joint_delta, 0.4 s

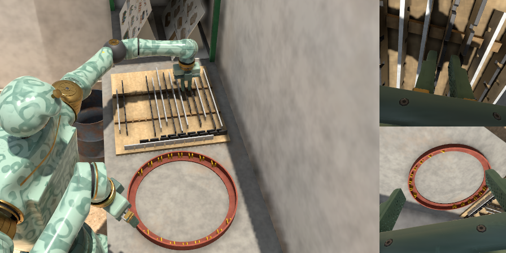R joints 132 47 -85 120 156 -105 48, 369 -129 311, 10 26 -96, -89 45 3, 110. L joints 80 82 -75 66 122 -103 -54, 411 657 54, 0 0 -100, 93 36 0, 17. Torso joints 301. Base. Camera 612 -595 1176, -9 67 -74, 98 17 3

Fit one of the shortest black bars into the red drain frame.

L477496493494490539480500 B500500500
